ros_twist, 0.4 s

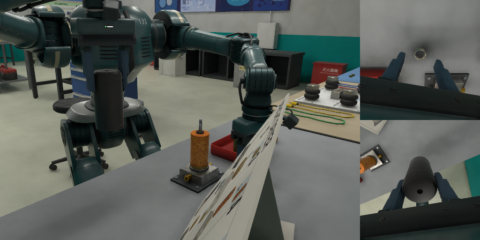R 467 -206 267, 0 -1 -100, 1 -100 1, 56. L 580 108 49, 0 -1 -100, 0 -100 1, 58. Base. Camera 1022 -421 381, -78 55 -31, 57 82 1

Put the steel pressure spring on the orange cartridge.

right_twist: {linear: {x: 0.000, y: 0.000, z: 0.000}, angular: {x: 0.00, y: 0.00, z: 0.00}}
right_gripper: {position: 0.046}
left_twist: {linear: {x: 0.001, y: 0.001, z: -0.025}, angular: {x: 0.00, y: 0.00, z: 0.00}}
left_gripper: {position: 0.059}
cmd_vel: {linear: {x: 0.000, y: 0.000}, angular: {z: 0.000}}
